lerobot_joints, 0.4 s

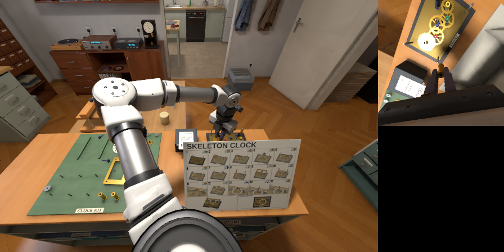R joints -34 108 100 110 76 75 -26, 685 -156 148, 0 1 -100, -72 -69 -1, 14. Torso joints 670. Base. Camera 251 -2 663, 70 -2 -71, -3 -100 0
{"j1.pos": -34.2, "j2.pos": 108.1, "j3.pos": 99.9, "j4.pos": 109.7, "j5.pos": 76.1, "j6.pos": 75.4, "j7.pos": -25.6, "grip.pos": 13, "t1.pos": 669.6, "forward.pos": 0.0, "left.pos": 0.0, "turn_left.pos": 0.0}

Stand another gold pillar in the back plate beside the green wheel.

{"j1.pos": -18.6, "j2.pos": 106.5, "j3.pos": 101.3, "j4.pos": 99.3, "j5.pos": 75.5, "j6.pos": 77.0, "j7.pos": -30.9, "grip.pos": 0, "t1.pos": 669.6, "forward.pos": 0.0, "left.pos": -0.2, "turn_left.pos": 0.0}
